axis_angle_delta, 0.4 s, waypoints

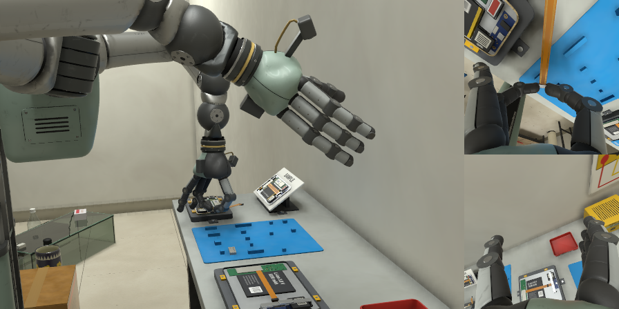R 440 -485 1189, 86 -9 -50, -29 -90 -33, 126, tips 0 -75 145, 23 74 147, 0 74 147, -23 74 147. L 388 84 895, -7 -7 -100, 57 -82 2, 7, tips 0 14 129, 23 -88 140, 0 -10 131, -23 -86 140. Base. Camera 82 -1180 1298, 27 94 -20, 96 -28 -4

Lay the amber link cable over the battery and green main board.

right position: 0.0 -0.1 -0.1
left position: 1.1 5.8 0.1; rotation: 0.14 0.05 0.99 30.7; gripper: 0.0; thumb: 0.0 -0.2 -0.2; index: 0.0 -0.4 -0.3; middle: 0.0 0.5 -0.2; ring: 0.0 0.0 0.0
base: 0.0 0.0 0.0
